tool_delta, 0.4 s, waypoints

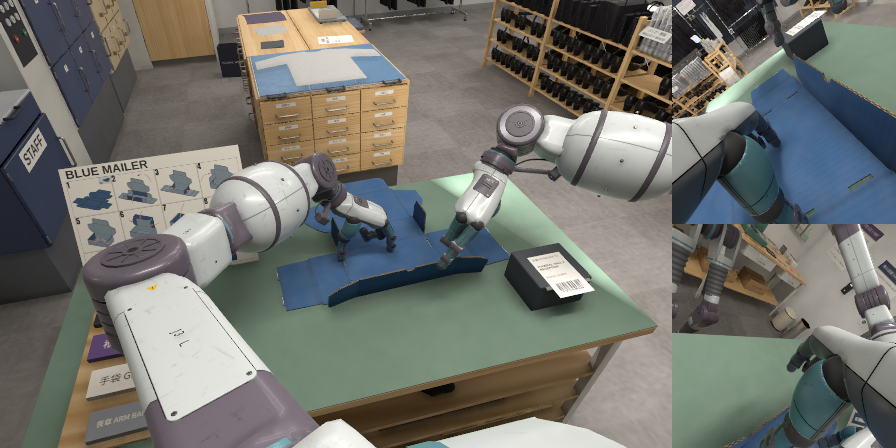R 225 581 623, -26 97 3, -59 -13 -80, 68, tips 22 -2 153, 21 118 155, 9 55 93. L 50 694 738, 0 100 0, -98 0 -22, 69, tips 21 3 153, 21 -119 154, 9 -55 91. Base. Camera 1535, -2 64 77, 100 3 0

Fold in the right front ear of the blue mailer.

R512494501486497533500t500500500i500500500m500499500 L501503519500501500498t500498500i500502501m500500500
